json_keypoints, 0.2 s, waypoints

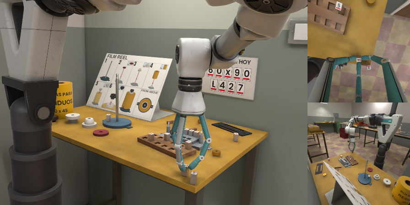R 255 -332 832, 0 0 -100, -27 -96 0, 16, tips 0 -15 199, 13 8 199, -12 7 199. Base. Camera -329 -737 1162, 73 65 -23, 67 -74 3
{"arm": {"points": [255.2, -331.8, 951.8, 260.4, -314.2, 831.8, 250.5, -349.3, 831.8], "thumb": [0.0, -15.2, 199.4], "index": [12.7, 8.0, 199.5], "middle": [-11.8, 6.7, 199.0]}, "base": [0.0, 0.0, 0.000]}

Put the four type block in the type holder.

{"arm": {"points": [254.9, -331.5, 950.7, 257.8, -321.9, 830.7, 252.4, -341.1, 830.7], "thumb": [0.0, -12.1, 198.1], "index": [9.0, 4.8, 198.0], "middle": [-9.1, 5.2, 197.9]}, "base": [-0.1, 0.1, 0.000]}
